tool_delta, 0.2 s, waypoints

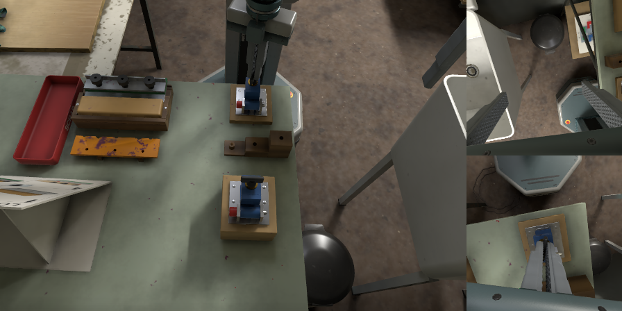R 70 544 522, 0 100 0, 94 0 -35, 6. L 395 356 332, 0 100 0, -100 0 9, 128. Base. Camera 1451, 3 88 48, 100 -4 0

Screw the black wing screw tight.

R499500501500500570494 L500500500 B500500500
